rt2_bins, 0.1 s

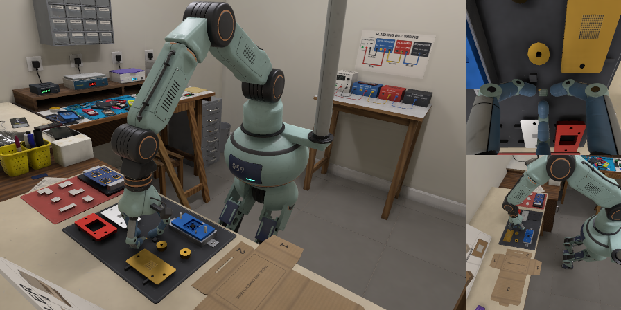R 548 41 1, 0 0 -100, 86 -50 0, 25, tips 0 -21 133, 18 10 133, -18 10 133. Base. Camera 929 559 514, -75 -52 -41, -59 80 6

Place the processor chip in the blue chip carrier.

0 128 128 127 128 128 128 210 128 128 128 128 128 128 128 128 128 128 128 128
